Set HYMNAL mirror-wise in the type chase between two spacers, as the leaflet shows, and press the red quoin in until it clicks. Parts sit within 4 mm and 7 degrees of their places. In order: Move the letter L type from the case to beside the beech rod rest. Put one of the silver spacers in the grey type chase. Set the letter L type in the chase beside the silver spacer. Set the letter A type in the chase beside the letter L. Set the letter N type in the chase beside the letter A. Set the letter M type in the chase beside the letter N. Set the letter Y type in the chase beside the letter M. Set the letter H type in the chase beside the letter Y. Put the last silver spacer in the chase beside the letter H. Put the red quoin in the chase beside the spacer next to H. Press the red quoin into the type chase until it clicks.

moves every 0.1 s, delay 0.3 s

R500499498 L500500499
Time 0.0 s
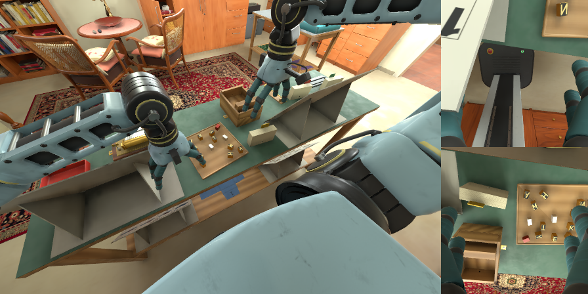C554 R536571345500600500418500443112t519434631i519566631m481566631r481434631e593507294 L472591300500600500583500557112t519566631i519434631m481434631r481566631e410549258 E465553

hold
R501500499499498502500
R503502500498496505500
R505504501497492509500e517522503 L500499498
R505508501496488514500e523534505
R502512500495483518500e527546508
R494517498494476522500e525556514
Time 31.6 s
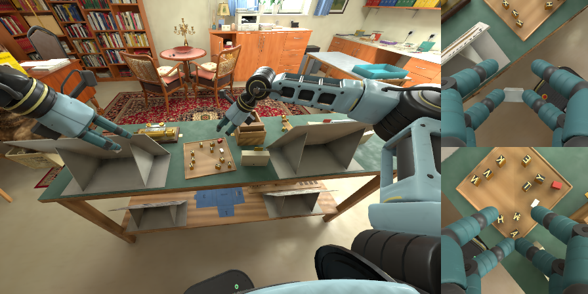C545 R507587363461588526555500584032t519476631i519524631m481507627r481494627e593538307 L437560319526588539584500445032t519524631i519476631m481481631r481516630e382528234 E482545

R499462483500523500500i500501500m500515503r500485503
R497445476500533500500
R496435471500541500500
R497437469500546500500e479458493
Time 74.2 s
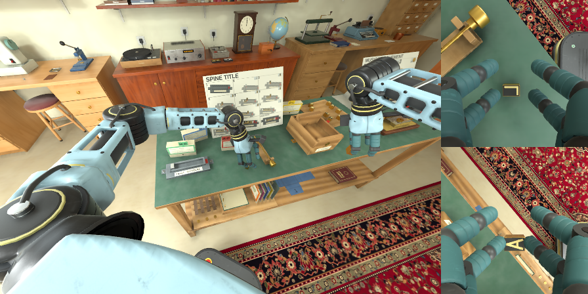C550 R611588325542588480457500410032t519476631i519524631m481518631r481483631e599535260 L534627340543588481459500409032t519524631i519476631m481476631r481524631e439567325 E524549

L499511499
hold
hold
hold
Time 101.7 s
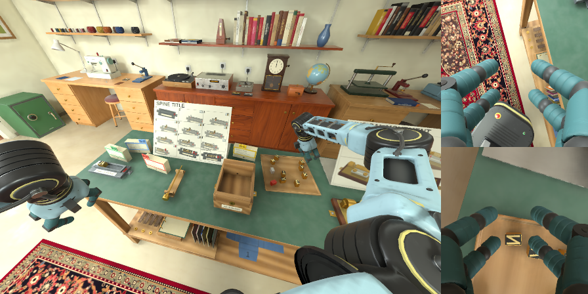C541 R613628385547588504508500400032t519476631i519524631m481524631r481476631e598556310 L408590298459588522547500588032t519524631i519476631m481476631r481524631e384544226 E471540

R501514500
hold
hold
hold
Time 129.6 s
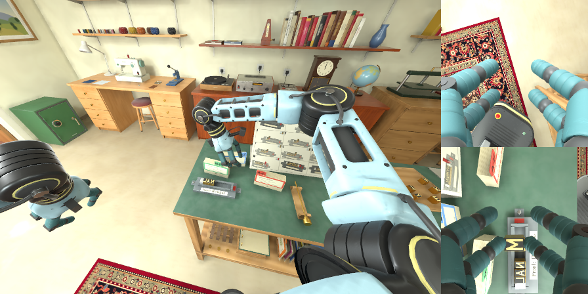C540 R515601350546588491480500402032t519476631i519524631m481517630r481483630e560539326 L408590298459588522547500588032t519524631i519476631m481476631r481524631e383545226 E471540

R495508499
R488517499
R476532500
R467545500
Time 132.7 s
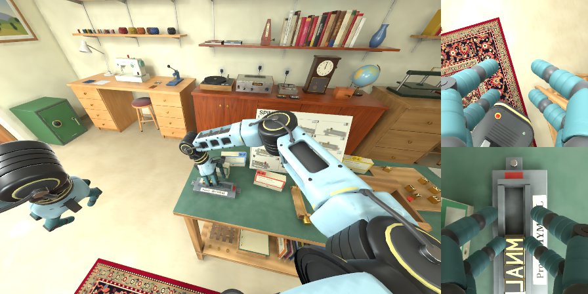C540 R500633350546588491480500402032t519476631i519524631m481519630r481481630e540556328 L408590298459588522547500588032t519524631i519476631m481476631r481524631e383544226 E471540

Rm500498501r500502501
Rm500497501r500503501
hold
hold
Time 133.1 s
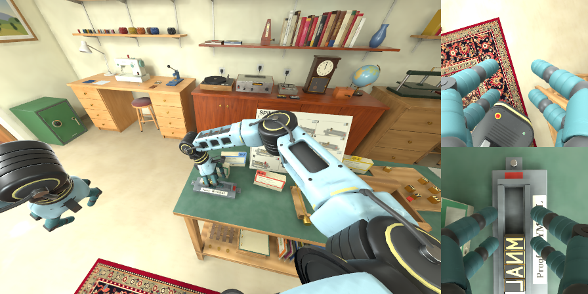C540 R500633350546588491480500402032t519476631i519524631m481525631r481475631e540556328 L408590298459588522547500588032t519524631i519476631m481476631r481524631e383545226 E471540

Rm500499500r500501500
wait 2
R501494499m500501500r500499500
R499485498500502500500
R494471493500508500500
R487459485500516500500
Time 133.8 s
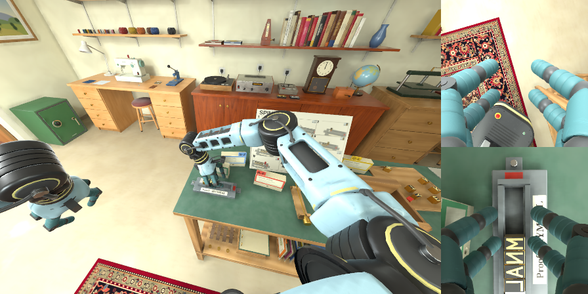C540 R500633350546588491480500402032t519476631i519524631m481523631r481477631e540556328 L408590298459588522547500588032t519524631i519476631m481476631r481524631e383545226 E471540

R475450474500526500500
R466447463499535500500
R459447457499541500500e482480495
R457449456499543500500
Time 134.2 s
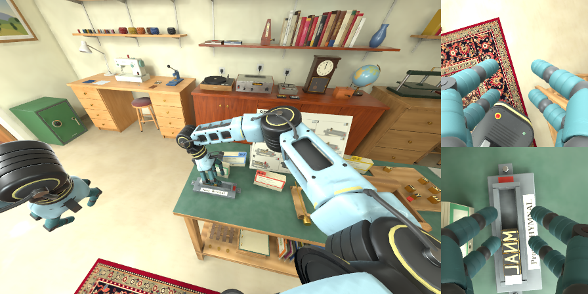C540 R496621347544589485466501406032t519476631i519524631m481524631r481476631e540551328 L408590298459588522547500588032t519524631i519476631m481476631r481524631e383544226 E471540

R463459462499543499500
R472470471499541500500
R484483482498534500500
R492492491498525500500
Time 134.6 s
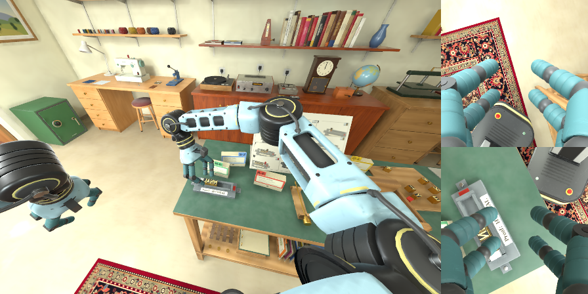C540 R483605333533589468429501430032t519476631i519524631m481524631r481476631e537545327 L408590299459588522547500588032t519524631i519476631m481476631r481524631e383545226 E471540

R498497496499515500500
hold
hold
R500501499
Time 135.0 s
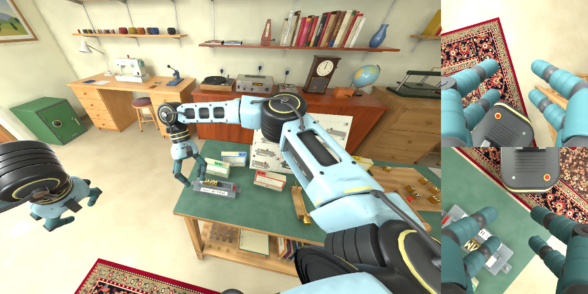C540 R478600329521588458410500456032t519476631i519524631m481524631r481476631e538544327 L408590299459588522547500588032t519524631i519476631m481476631r481524631e383545226 E471540

hold
hold
B499498499
B496493497
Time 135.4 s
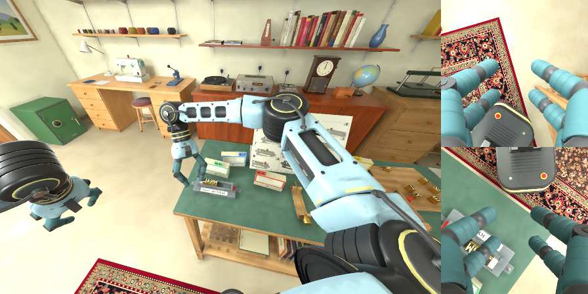C540 R478600329520588457409500458032t519476631i519524631m481524631r481476631e539543327 L408590299459588522547500588032t519524631i519476631m481476631r481524631e383545226 E471540

B491485494
B486477491
B481469488
B476462486
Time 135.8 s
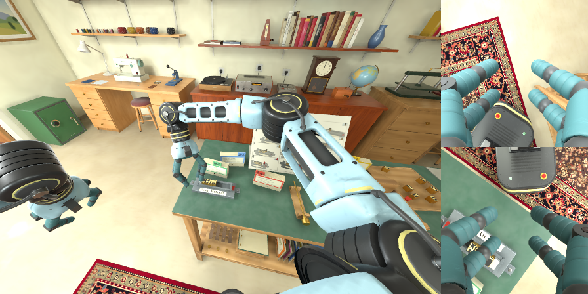C540 R478601329521588457409501458032t519476631i519524631m481524631r481476631e540543327 L408591298459589522547500588032t519524631i519476631m481476631r481524631e385544226 E471540

B472456483
B469451481
B466446479
B464443477
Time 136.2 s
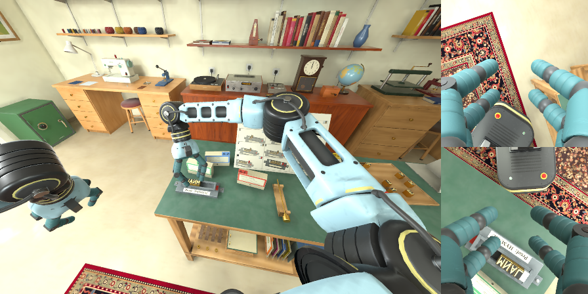C540 R478600329520588457409500458032t519476631i519524631m481524631r481476631e540543327 L408590298459588522548500588032t519524631i519476631m481476631r481524631e384544226 E471540

B462440476
B461438475
B460438476
B461439476
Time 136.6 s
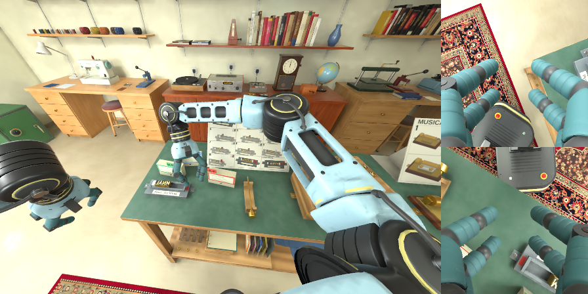C540 R478600329520588457409500458032t519476631i519524631m481524631r481476631e539543327 L408590298459588522547500588032t519524631i519476631m481476631r481524631e383544226 E471540

B462440476
B464443477
B466447479
B470452481
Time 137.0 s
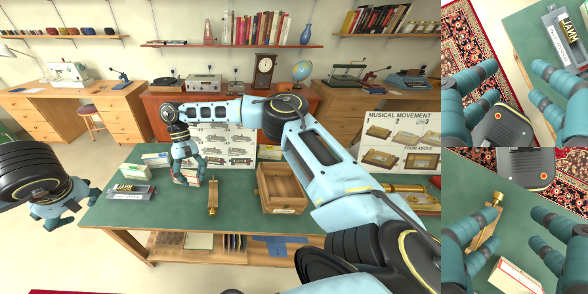C540 R478600329520588457409500458032t519476631i519524631m481524631r481476631e538544327 L408590298458588522547500588032t519524631i519476631m481476631r481524631e383545226 E471540

R499500498500500500500 B473457483
B477463486
B482470488
B487478491
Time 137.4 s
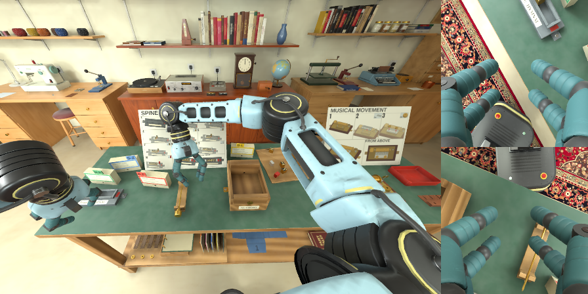C540 R477600329520588457409500458032t519476631i519524631m481524631r481476631e538544327 L408590299458588522547500588032t519524631i519476631m481476631r481524631e382545226 E471540

B492486494
hold
hold
hold
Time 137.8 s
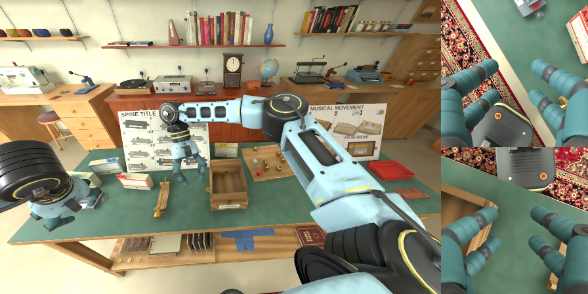C540 R477600329520588457409500458032t519476631i519524631m481524631r481476631e537544327 L407590299458588522547501588032t519524631i519476631m481476631r481524631e382545226 E471540

R509499503 B500500500
R521497509
R540494519
R556491528
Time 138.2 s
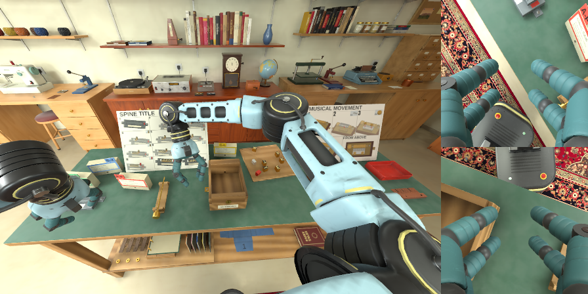C540 R478600329520588457409500458032t519476631i519524631m481524631r481476631e540543327 L408590299459588522547500588032t519524631i519476631m481476631r481524631e384545226 E471540

R568489535
R575488539
R578491540
R578497540
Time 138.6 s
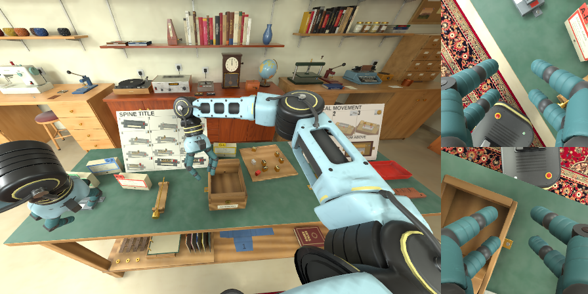C540 R492598337519588457409500458032t519476631i519524631m481524631r481476631e551542328 L408590299459588522548500588032t519524631i519476631m481476631r481524631e383545226 E471540

R576510538500499499500
R573523537
R571535536
R570542536e517514497
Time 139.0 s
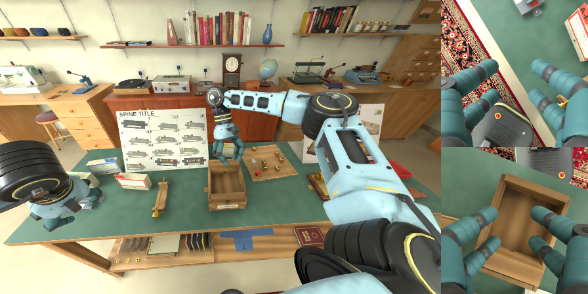C540 R517596350519588457409499458032t519476631i519524631m481524631r481476631e567543326 L408590299459588522548500588032t519524631i519476631m481476631r481524631e383545226 E471540

R570546535
R568547534
R561547530
R550545525
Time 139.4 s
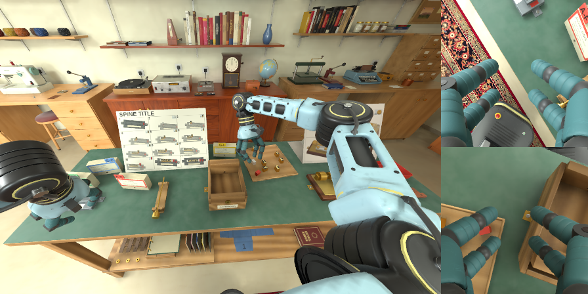C540 R539608361519588457409499458032t519476631i519524631m481524631r481476631e574548324 L408590299459588522548500588032t519524631i519476631m481476631r481524631e383545226 E471540

R534538517
R520529510
R509518504
hold
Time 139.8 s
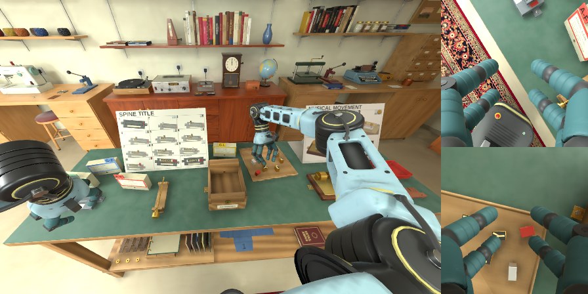C540 R556622370519588456409499458032t519476631i519524631m481524631r481476631e573555325 L408590298459588522548500588032t519524631i519476631m481476631r481524631e383544226 E471540

hold
hold
hold
R501506498
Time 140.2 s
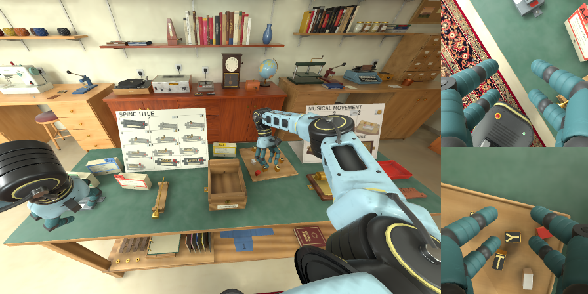C540 R559626372520588457409500458032t519476631i519524631m481524631r481476631e572557326 L408590298459588522547500588032t519524631i519476631m481476631r481524631e383544226 E471540

R501511498500499500500
R502518498
R502522499500498500500
R502521499
R501517499501499500500
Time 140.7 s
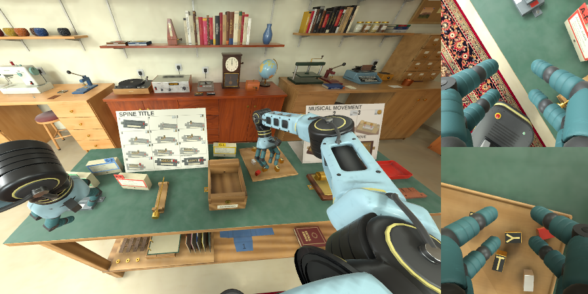C540 R559628372520588457410500457032t519476631i519524631m481524631r481476631e572558326 L408590299459588522547500588032t519524631i519476631m481476631r481524631e383544226 E471540

hold
hold
hold
hold
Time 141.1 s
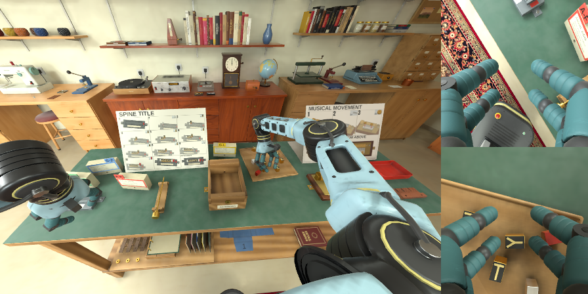C540 R559635371521588457410500456032t519476631i519524631m481524631r481476631e570561326 L408590298459588522547500588032t519524631i519476631m481476631r481524631e383544226 E471540

Rm500492500r500509500
Rm500485496r500515496
Rm500485495r500515495
Rm500485495r500515495
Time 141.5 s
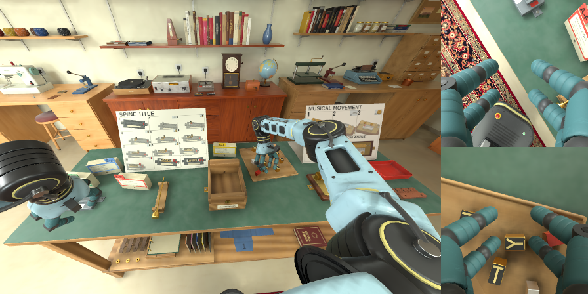C540 R559635372521588458410500456032t519476631i519524631m481523631r481477631e570561326 L408590299459588522547500588032t519524631i519476631m481476631r481524631e383544226 E471540

Rm500485495r500515495
Rm500485495r500514495
Rr500514494
hold
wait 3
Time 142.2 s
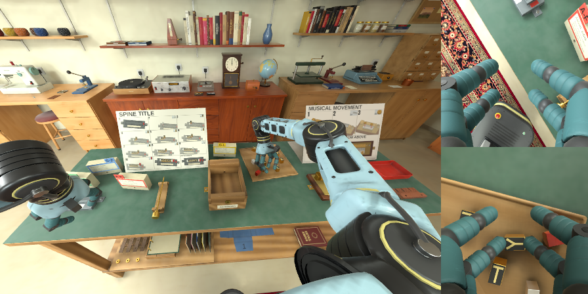C540 R559635372521588458410500456032t519476631i519524631m481518630r481483630e571561326 L408590298458588522547500588032t519524631i519476631m481476631r481524631e383544226 E471540

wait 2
R499492498
R499483498
R497468496500498500500
R493456492500495500500
R481448484500488500500
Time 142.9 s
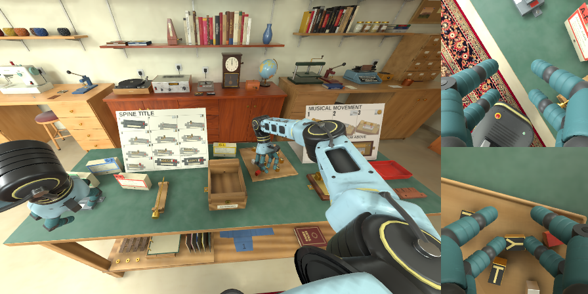C540 R559634371521588458410500456032t519476631i519524631m481518630r481483630e571560326 L408590298459588522547500588032t519524631i519476631m481476631r481524631e383544226 E471540

R468447474499480500500
R455449464499471500500e507472495
R447452456499465500500e500472497
R442454453499462499500e492473499
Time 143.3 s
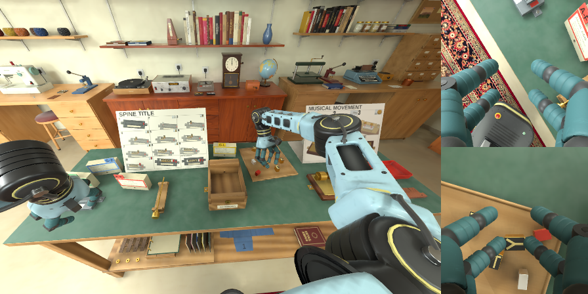C540 R556621369524589460414500449032t519476631i519524631m481518630r481483630e577553324 L408590298458588522547500588032t519524631i519476631m481476631r481524631e383544226 E471540

R440455451499461499500e483474502
R441456453499462500500e474470503
R444459455498464500500e469465501
R454467463499471500500e470466499
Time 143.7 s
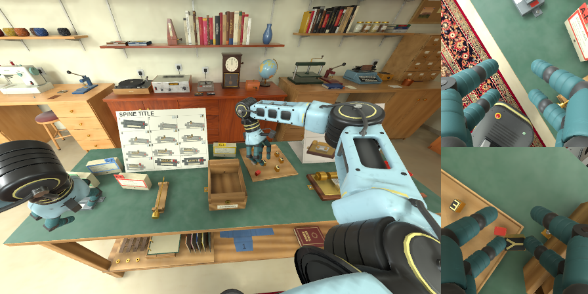C540 R540605357537589472438501421032t519476631i519524631m481518630r481483630e576544323 L408590299458588522547500588032t519524631i519476631m481476631r481524631e383544226 E471540

R467476472499479500500e475473498
R481487483499488500500
R491494491
R497499497499498500500
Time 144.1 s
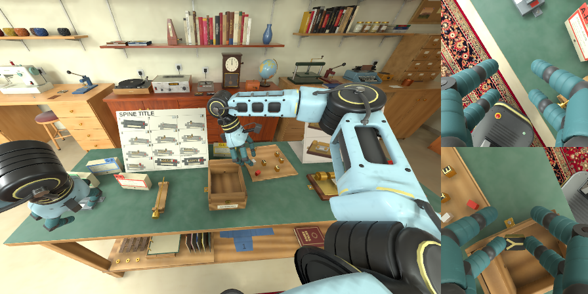C540 R523593344545588488472501404032t519476631i519524631m481518630r481483630e568534323 L408590299459588522547500588032t519524631i519476631m481476631r481524631e383545227 E471540

hold
hold
hold
hold
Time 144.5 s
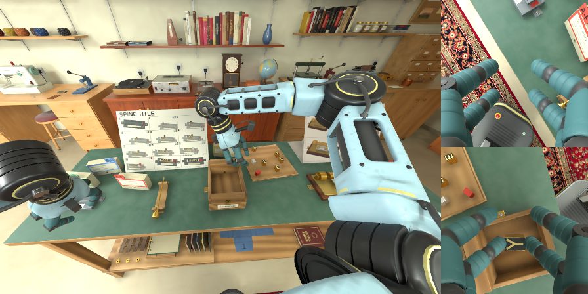C540 R519590341546588491480500402032t519476631i519524631m481518630r481483630e566532323 L408590299459588522547500588032t519524631i519476631m481476631r481524631e383544226 E471540

hold
hold
R501501499
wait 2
B501501501
B504507503
B509515505
B514524508
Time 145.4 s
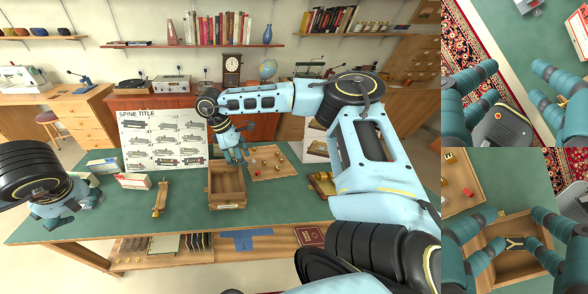C540 R519590341546588490480500402032t519476631i519524631m481518630r481483630e566532323 L408590299459588522547500588032t519524631i519476631m481476631r481524631e383544226 E471540

B518531512
B522539515
B526545517
B530551519
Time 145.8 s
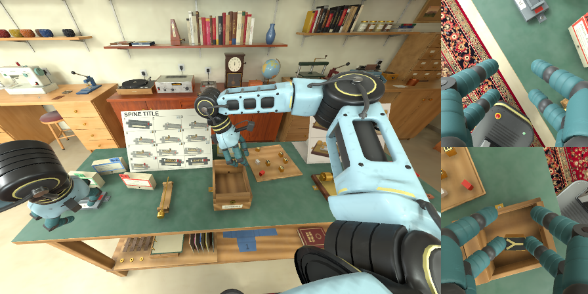C540 R519590341546588490480500402032t519476631i519524631m481518630r481483630e562532323 L407590299458588522547501588032t519524631i519476631m481476631r481524631e379545226 E471540

B532555521
B534559523
B535562524
B536564524
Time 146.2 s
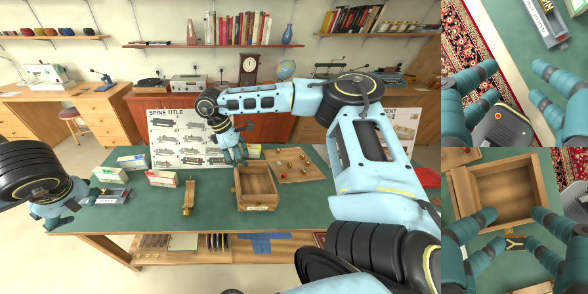C540 R519590341546588490480500402032t519476631i519524631m481518630r481483630e561532324 L407590299458588522547500588032t519524631i519476631m481476631r481524631e379545226 E471540

B536564524
B536563524
B535562523
B534559522
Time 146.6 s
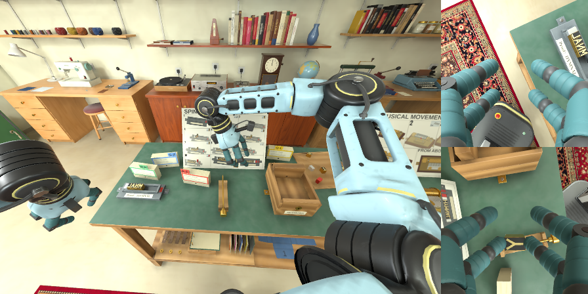C540 R519590341546588490480500402032t519476631i519524631m481518630r481483630e561532323 L408590299459588522547500588032t519524631i519476631m481476631r481524631e379544225 E471540

B532555521
B529549519
B525543516
B521536514
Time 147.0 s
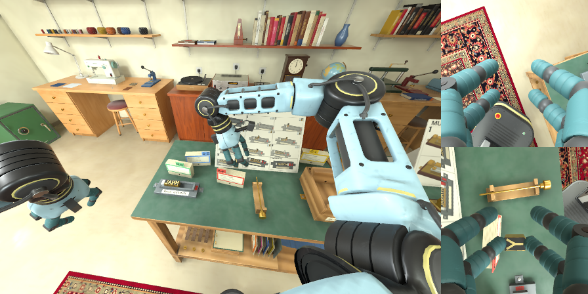C540 R520590341546588490480500402032t519476631i519524631m481518630r481483630e563532323 L408590298459588522547500588032t519524631i519476631m481476631r481524631e380544226 E471540

B517529511
B512522508
B508514505
hold
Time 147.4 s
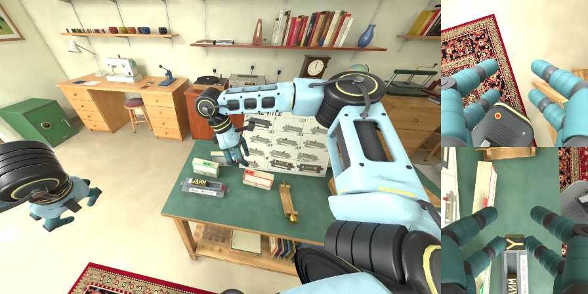C540 R520590341546588490480500402032t519476631i519524631m481518630r481483630e566532323 L408590298459588522547500588032t519524631i519476631m481476631r481524631e382544226 E471540

hold
hold
hold
hold
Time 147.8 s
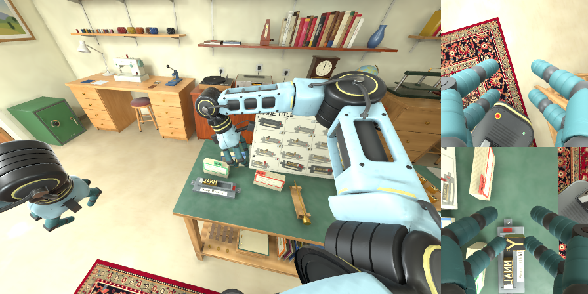C540 R520590341546588490480500402032t519476631i519524631m481518630r481483630e568532323 L408590298459588522548500588032t519524631i519476631m481476631r481524631e384544227 E471540

hold
hold
hold
R501502499
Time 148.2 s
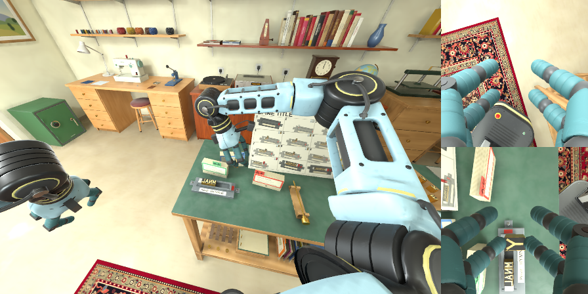C540 R519590341546588490480500402032t519476631i519524631m481518630r481483630e566532323 L408590299459588522547500588032t519524631i519476631m481476631r481524631e383544226 E471540

R497508501
R491517503
R483531508
R475545512
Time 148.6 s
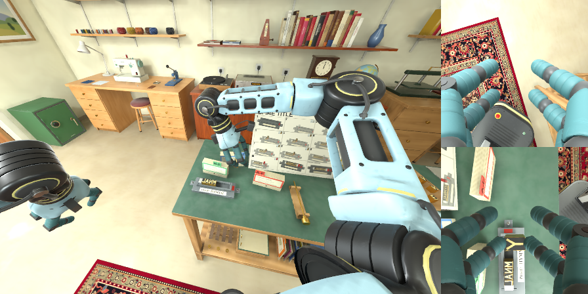C540 R519591341546588490480500402032t519476631i519524631m481518630r481483630e566532323 L408590299459588522547500588032t519524631i519476631m481476631r481524631e383544226 E471540

R470557515
R467563515
R470562514501499501500
R475557511
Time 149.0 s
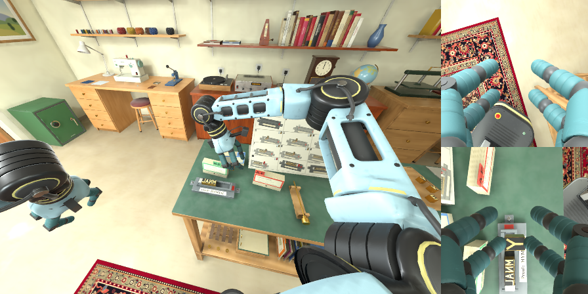C540 R514600344547588490479500402032t519476631i519524631m481518630r481483630e557537326 L408590299458588522547500588032t519524631i519476631m481476631r481524631e383544227 E471540

R484545507
R491532503
R497519500
hold
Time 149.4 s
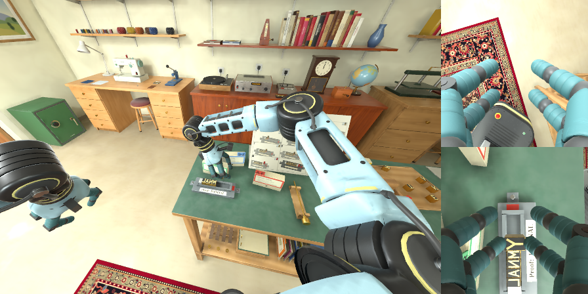C540 R505620349547588490480499402032t519476631i519524631m481518631r481483630e545547328 L408590298459588522547500588032t519524631i519476631m481476631r481524631e383544226 E471540

hold
hold
hold
R500504500
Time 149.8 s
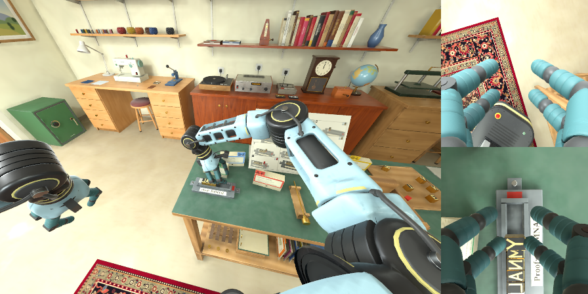C540 R503626349546588490480500402032t519476631i519524631m481518631r481483630e544549328 L408590298459588522547500588032t519524631i519476631m481476631r481524631e383544226 E471540

R500507500
R501513499
R501516499
R500516499
R499513499
